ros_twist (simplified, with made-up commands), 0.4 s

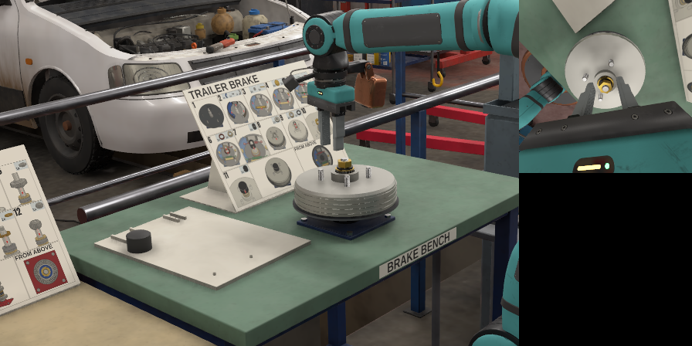R 477 -92 982, 0 0 -100, 86 -51 0, 39. Camera -313 1446 1466, 51 -81 -30, -85 -52 -5

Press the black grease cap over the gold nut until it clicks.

twist: {linear: {x: 0.159, y: 0.167, z: 0.004}, angular: {x: 0.01, y: -0.01, z: 0.00}}
gripper: {position: 0.049}
